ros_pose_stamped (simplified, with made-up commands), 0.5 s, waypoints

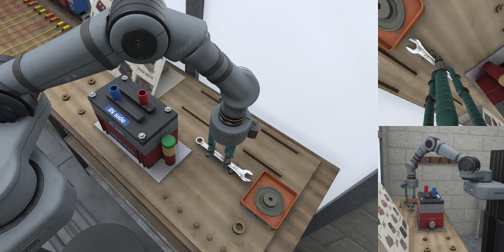R 510 -211 896, 0 0 -100, -100 3 0, 44. Base. Camera 155 -365 1560, 46 37 -81, 65 -76 2
pose: {position: {x: 0.5095, y: -0.2112, z: 0.8961}, orientation: {x: -0.695, y: 0.719, z: -0.002, w: 0.001}}
gripper: {position: 0.0441}
base: {forward: 0.0000, left: 0.0000, turn_left: 0.000}

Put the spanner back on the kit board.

pose: {position: {x: 0.5038, y: -0.2111, z: 0.9885}, orientation: {x: -0.695, y: 0.719, z: -0.002, w: -0.001}}
gripper: {position: 0.0600}
base: {forward: 0.0000, left: -0.0001, turn_left: 0.000}
